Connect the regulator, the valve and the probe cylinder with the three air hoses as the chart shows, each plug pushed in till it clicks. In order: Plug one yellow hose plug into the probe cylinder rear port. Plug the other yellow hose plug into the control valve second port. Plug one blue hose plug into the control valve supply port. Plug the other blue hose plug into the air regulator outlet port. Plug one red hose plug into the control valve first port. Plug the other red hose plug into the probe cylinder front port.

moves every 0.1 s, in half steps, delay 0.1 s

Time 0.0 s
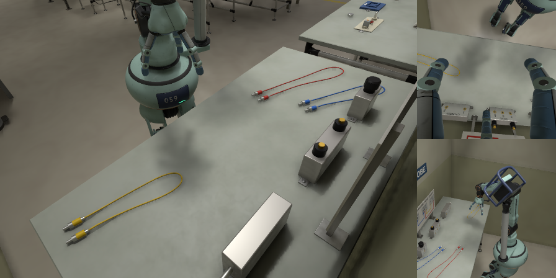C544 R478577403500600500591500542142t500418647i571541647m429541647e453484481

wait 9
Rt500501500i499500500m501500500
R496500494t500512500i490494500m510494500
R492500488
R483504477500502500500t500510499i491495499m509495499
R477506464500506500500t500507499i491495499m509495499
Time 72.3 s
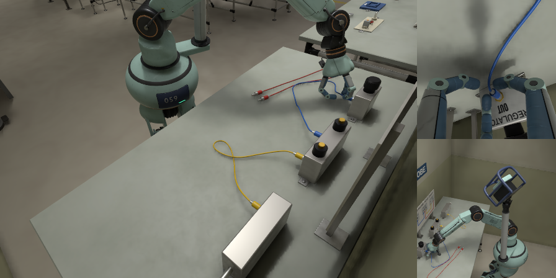C544 R614634432527590467590464476028t500478632i519511633m481512632e525530465

R478476513500502500500m500499500
R456468520502514501500
R435462527503528503500
R427468524504544506500
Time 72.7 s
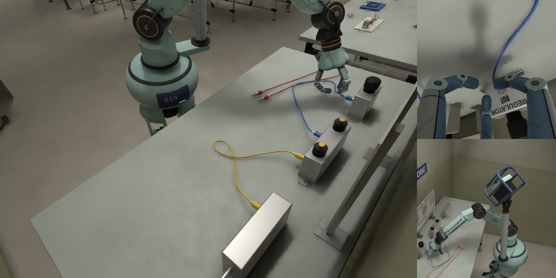C544 R606627436525591466588465469030t500477632i520511633m480512632e518520468

R431480519506556507500
R437490515509564505500
R440494512509568505500
R443498511509568505500
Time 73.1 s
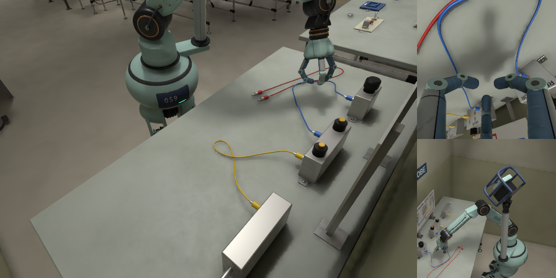C544 R591623440507593464568470434030t500477632i520511633m480512632e515515470

R445500511509568503500
R445502509510566502500
R446504508510566502500
R447506506509566499500
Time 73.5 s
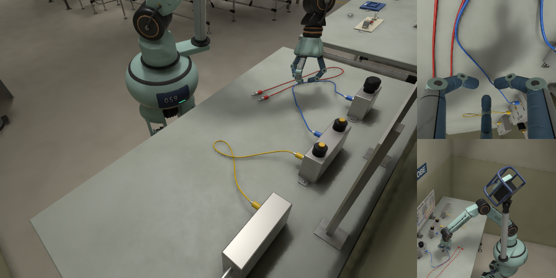C544 R579623442490595471533475409030t500477632i520511633m480512632e514514469

R449508506510566497500
R447510506510566497500
R447514504508564496500
R449518505506562496500
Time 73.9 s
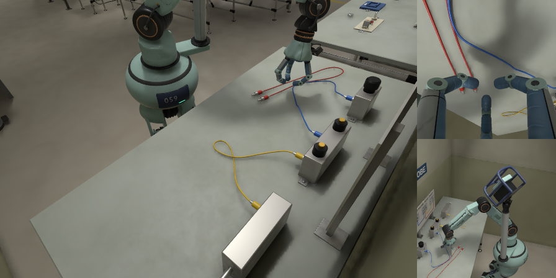C544 R566625444481597487477483404030t500477632i520511633m480512632e509511465

R451522505507558494500
R456526503504546495500
R465528502503532497500
R480526503503516499500
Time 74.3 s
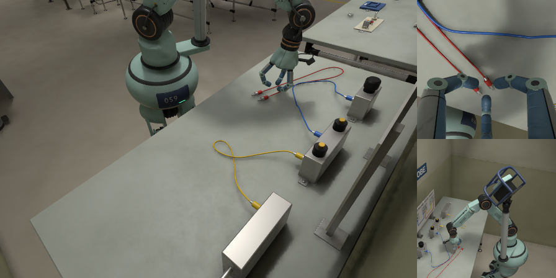C544 R556630445481598498442487420030t500477632i520511633m480512632e506509462

R491520501
R497512501
hold
hold
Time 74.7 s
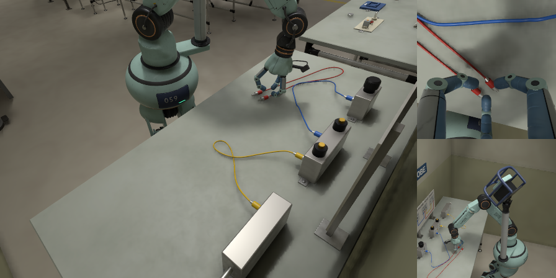C544 R554634446482598500438488422030t500477632i520511633m480512632e506510461

hold
R498504499
R497512501
R495518502500498500500
R495520502
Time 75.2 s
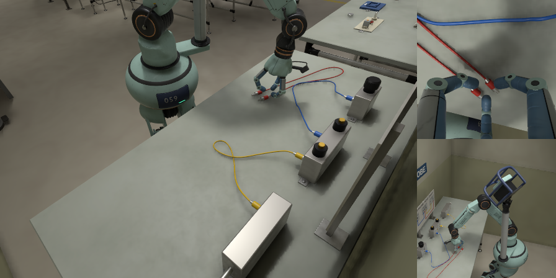C544 R553636446482598500438488422030t500477632i520511633m480512632e507511461

R497520501
R500520500
R500516500
R500510500
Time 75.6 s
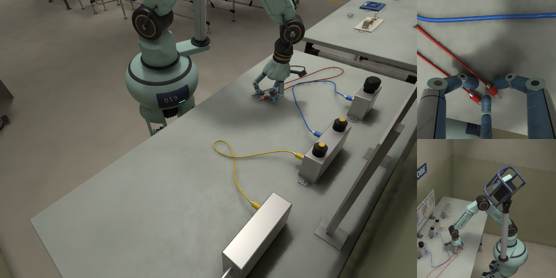C544 R553640446482598500439488422030t500477632i520511633m480511632e509513460

R500506500
hold
Rt500504501i496497500m504498500
hold
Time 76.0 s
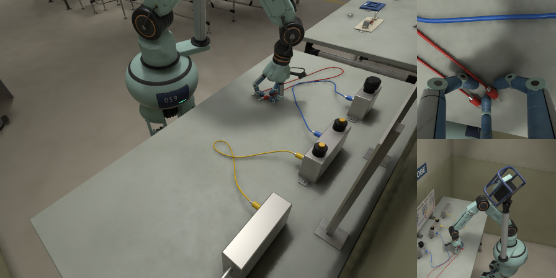C544 R553641446482598500439489422028t500478632i519511633m480511632e509513460

R498504499t500504501i496497500m504498500
Rt500503501i496498500m504498500
Ri496498500m504498500
Rt500502501i496498500m504498500
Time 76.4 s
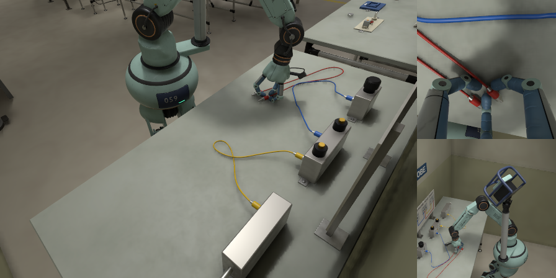C544 R553641446482598500439489422017t500484632i514508633m485509633e509513460

Rt500503501i499500500m499500500
Rt500503501i500501500m499501500
Rt500504501
Rt500504501
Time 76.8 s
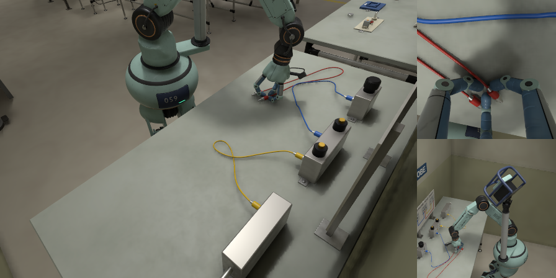C544 R553641446482598500439489422015t500488632i513508633m484509633e509513460

Rt500504501
Rt500504500
Rt500504500
Rt500504500
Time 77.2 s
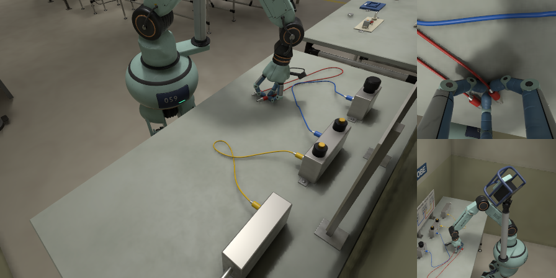C544 R553641446482598500439488422011t500493632i513508632m484509633e509513460

Rt500505500
Rt500505500
Rt500505500
Rt500507494i489492493m512493492
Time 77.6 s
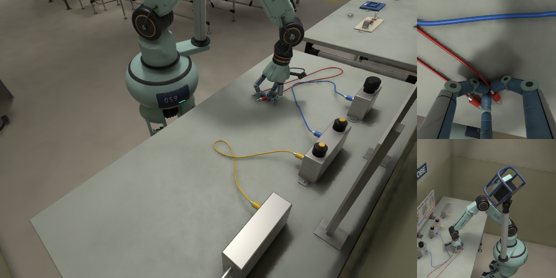C544 R553641446482598499439488422009t500497633i513509632m484509633e509513460

Rt500514486i479486482m522487482
Rt500520480i473482472m527485474
Rt500516485i478485479m520489483
Rt500512491i485488487m516492488
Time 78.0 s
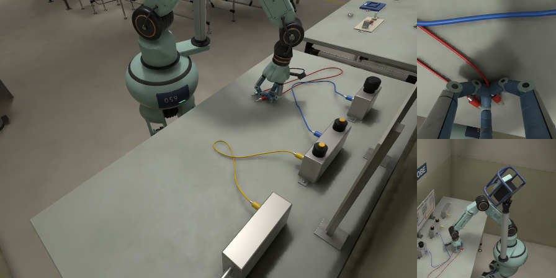C544 R553641446482598500439488422000t500501629i507507629m491504629e509514460

Rt500509494i488490491m512494491
R500496500t500512491i485488487m515492487
R500490500t500513489i483487485m517492485
R500486500
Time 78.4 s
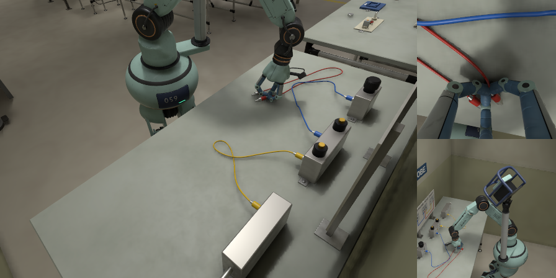C544 R553640446482598500439488422000t500501630i508507630m492504630e509513460

R500482500i482487484m517492485
R500478500t500514489
R500476500
R500476500
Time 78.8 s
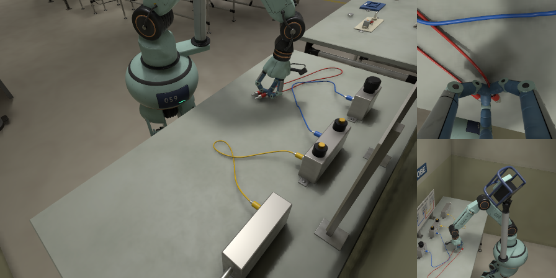C544 R553636446482598500439488422000t500501631i508508630m492503631e507511461

R502480501i482486484m517492484
R500488500
hold
hold
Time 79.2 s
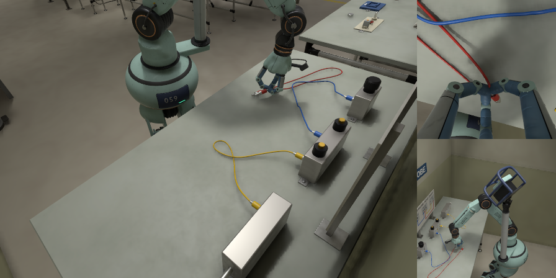C544 R553633446482598500439488422000t500502631i508508631m492503631e505509462

hold
R501490496500498500500
R501480492500492500500
R499476480499478502500
R497476467499464504500
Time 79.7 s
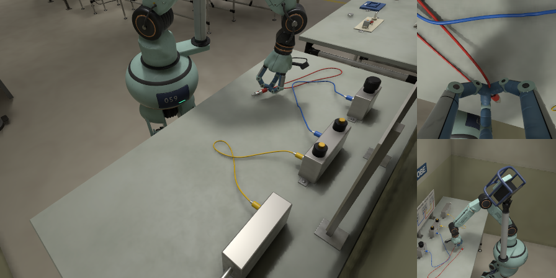C544 R553630445482598499443488419000t500502631i508508631m493503631e504508462

R498478459498450506500
R500482453496438505500
R499488451496434505500t500515487i480485482m518491482
R499492451493434506500t500516485i478484479m520490479
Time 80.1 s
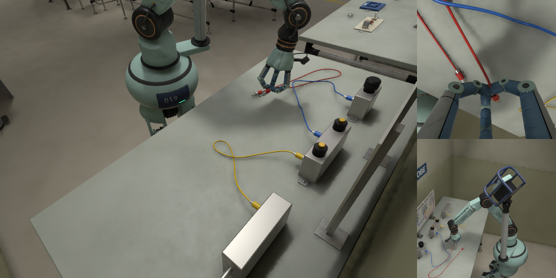C544 R552626435481598489481485403000t500502631i508508631m493503631e502507461

R499494451494434504500t500518482i476482475m522489475
R499496451494434504500t500517483i476482476m522489476
R498498448493436502500i476482475m522489475
R498500448493436502500i477482476m521490477
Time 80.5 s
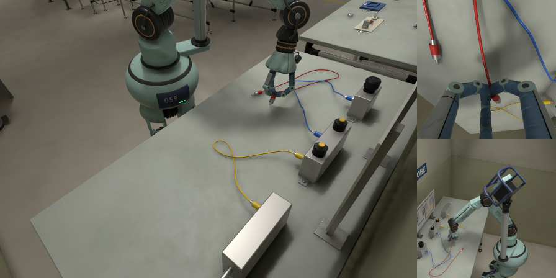C544 R552625424487596476530481407000t500502630i507509631m493501631e500506460

R499502446493434502500t500514488i480484482m518492482
R502504443492434499500i481484482m518493483
R502506443493436497500t500515487i479483480m520492481
R502506439493436497500t500517484i477482476m522492477
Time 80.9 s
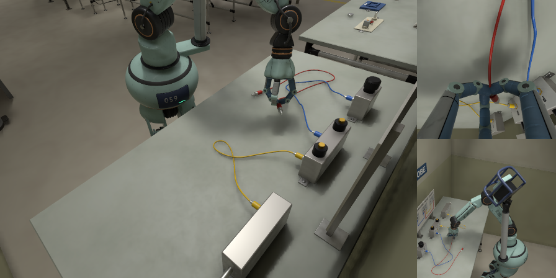C544 R553625411501595468571477433000t500502631i507509631m492500631e496505456

R504510433494436498500t500518482i475481473m524490474
R507514430494438498500m524491474
R512520423495446496500t500516484i477482476m522492477
R517526421497458497500t500518482i476481473m524492474
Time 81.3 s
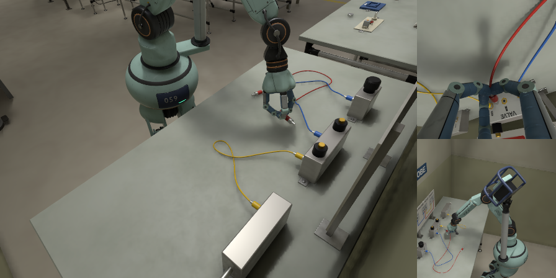C544 R554628396518593469593474474000t500503630i507509631m491499631e494508448

R521530433496476499500m525492474
R521528450498490499500
R516520470
R510512485t500516484i477481476m524493477
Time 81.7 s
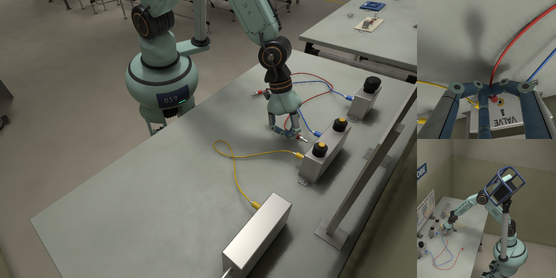C544 R558633384523593471596472489000t500503630i507509631m491499631e496514442

R507506494t500513488i480483482m520495482
R503504497t500510491i484485487m516497487
Rt500507494i488488491m513499491
hold
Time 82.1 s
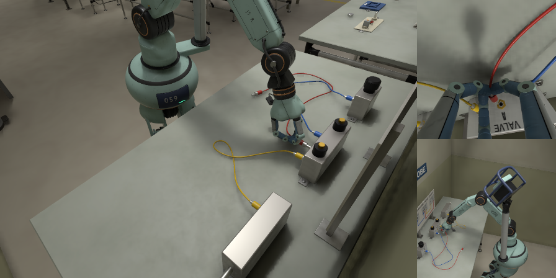C544 R560635382524593471596472489000t500502631i507509631m491499631e498517440

Rt500508493i488488490
hold
hold
R503496499499494502500
R504494500499490504500
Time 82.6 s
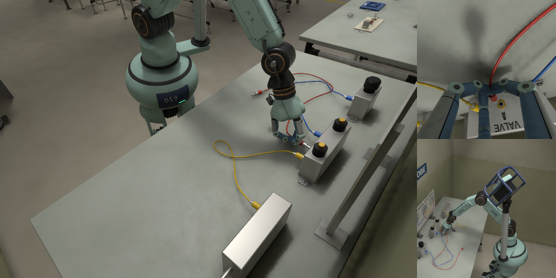C544 R560635382524593470596472490000t500502631i507509632m490499632e498517440

R505494498500488506500
R505494498500490506500
R505496498
R505498498499498502500
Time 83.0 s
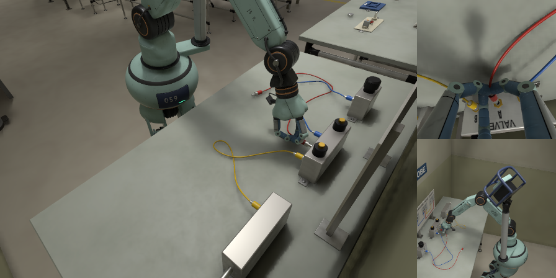C544 R561634381522593472597476498000t500502631i507509632m490499632e498517440

R504500495500498500500
R505500493
R507500494
R508500495498502499500
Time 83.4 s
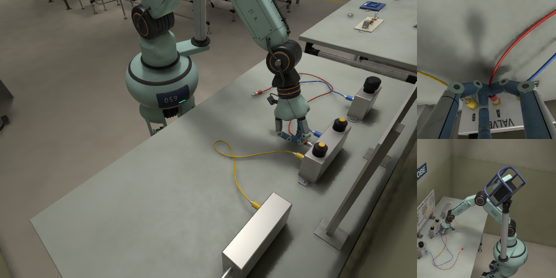C544 R562634380522593472597476498000t500502631i507509632m490499632e499518439

R507502494498504495500
R507502494495508490500t500510492i486487488m515498489
R507502492493510489500t500512490i484486485m518496486
R509502493495508490500t500514488i481484482m520495483
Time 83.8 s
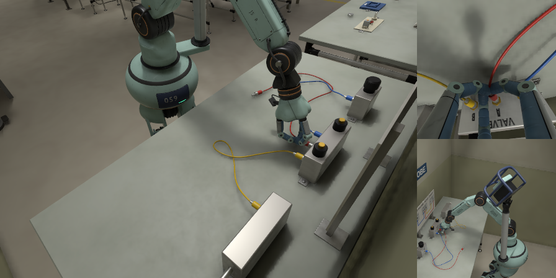C544 R563634379525592469596472495000t500502631i507509632m490499631e499518440

R508500495496506492500t500515486i479483479m522494480
Rt500513489i482485483m519495484
R503500497t500511491i485486486m516497487
Rt500508494i488488490m513499491
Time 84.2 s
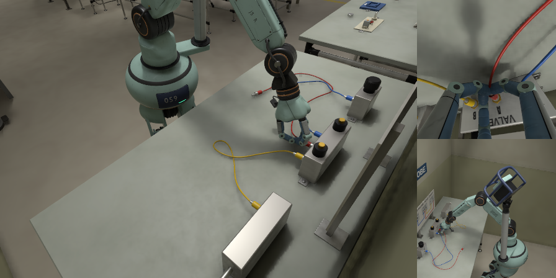C544 R564634379528590466594468492000t500502631i507509632m490499631e499518440

Rt500506496i491490493m510501494
R507500494t500504498i494492496m507503497
R507500492t500502499i497494498m505504498
R511500489i496494497
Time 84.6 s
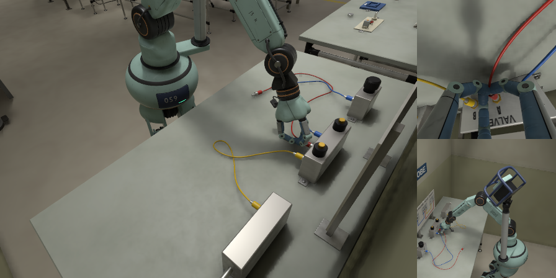C544 R564634378528590466594468492000t500501632i507508632m489500632e499518439

R513500488t500503498
R516500487
R516500485m507503497
R516500485t500506497i495495496
